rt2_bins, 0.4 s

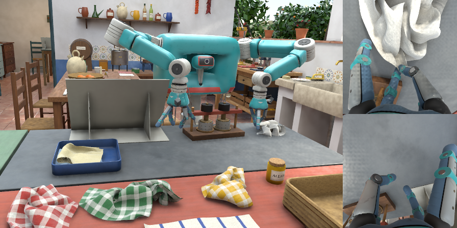R 481 -265 120, -1 0 -100, -92 -40 1, 26, tips 0 -20 123, 96 0 109, 0 20 123, -92 0 112. L 341 198 54, 0 1 -100, 50 86 1, 0, tips 0 3 123, 77 0 121, 0 -3 127, -79 0 121. Base. Camera 1489 -644 452, -91 32 -26, 32 95 4

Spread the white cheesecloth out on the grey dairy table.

0 128 128 128 128 128 128 202 128 128 128 128 128 128 128 128 128 128 128 128 148 125 139 128 129 109 255 128 128 128 128 128 128 128 128 128 128 128 128 128 128 128
